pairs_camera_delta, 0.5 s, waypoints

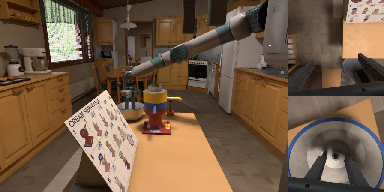R -90 118 1257, 1 97 24, 56 -20 80, 50. L 99 -129 333, 1 97 24, -6 -24 97, 128. Base. Camera 449, -1 -97 -24

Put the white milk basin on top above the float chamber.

R: position x=+0 y=+11 z=+3 rotation rx=+0.2 ry=+0.0 rz=+0.2 | L: position x=+0 y=+0 z=+0 rotation rx=+0.1 ry=+0.0 rz=+0.0 | base forward=+0 left=+0 turn_left=+0.0
